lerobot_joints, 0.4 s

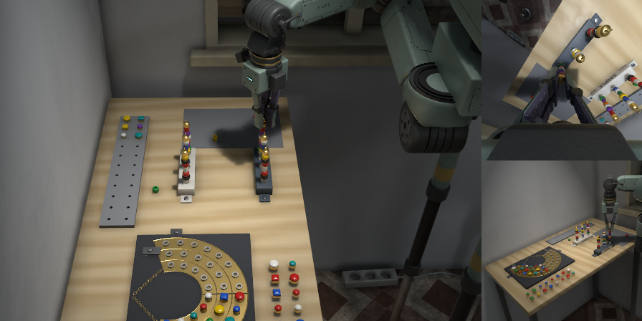R joints 91 110 -71 126 -63 93 90, 551 -132 922, 0 1 -100, 78 63 0, 11. Torso joints 582. Camera 652 953 1731, -4 -76 -65, -100 3 2
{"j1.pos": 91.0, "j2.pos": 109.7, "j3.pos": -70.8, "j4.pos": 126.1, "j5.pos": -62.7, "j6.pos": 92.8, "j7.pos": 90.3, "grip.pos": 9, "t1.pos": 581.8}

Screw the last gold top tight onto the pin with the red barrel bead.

{"j1.pos": 91.4, "j2.pos": 110.5, "j3.pos": -70.9, "j4.pos": 126.1, "j5.pos": -62.4, "j6.pos": 92.2, "j7.pos": 142.3, "grip.pos": 0, "t1.pos": 582.0}
